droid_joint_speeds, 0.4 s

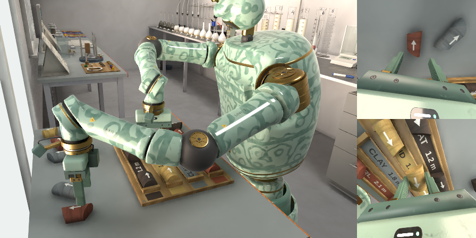R joints 113 2 -103 96 -111 92 -23, 447 58 82, 1 0 -100, 100 -4 1, 41. L joints 84 27 -55 65 109 -131 -109, 650 256 71, -1 1 -100, -9 -100 -1, 66. Torso joints 196. Base. Camera 544 888 526, -19 -90 -39, -98 20 2

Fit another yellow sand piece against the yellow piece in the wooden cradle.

[-0.03, -0.28, -0.03, -0.12, 0.02, -0.06, -0.36, 0.70, 0.08, -0.20, 0.05, -0.57, -0.30, 0.23, -0.15, 0.40, 0.000, 0.000, 0.000, 0.000]
